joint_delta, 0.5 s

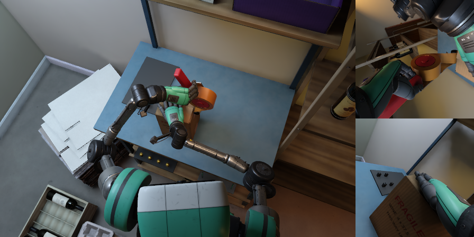R joints 57 -2 -81 91 5 -68 61, 435 240 207, 32 17 -93, 78 51 36, 30, tips 56 104 74, 27 144 96, 4 155 101, -18 147 96, -40 123 86. L joints 34 45 -6 126 79 -73 -84, 483 157 436, 88 -15 -45, 23 96 13, 14, tips 23 -30 124, 19 -62 127, 4 -55 125, -12 -50 120, -27 -54 109. Torso joints 355. Base. Camera -35 -68 1448, 34 20 -92, 34 -94 -8

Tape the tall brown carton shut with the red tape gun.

R501496500490511498493499t501498502i498497503m501497503r500500500 L312447705455664551365486t485469485i500528488m501503499r500501500l501500500 B500500500
